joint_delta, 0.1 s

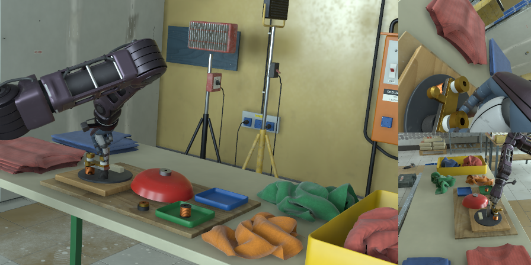R joints 120 35 -133 115 71 -24 22, 496 -52 105, 23 -11 -97, 42 91 -1, 9, tips 13 24 104, 13 55 106, 6 36 54, -8 33 50, -18 34 45. Torso joints 567. Base. Camera -645 -1061 505, 84 51 -20, 53 -85 7

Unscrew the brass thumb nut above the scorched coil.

R480519513456761532130491t501514496i503483494m500500499r500501498l500500499 T501 B500500500
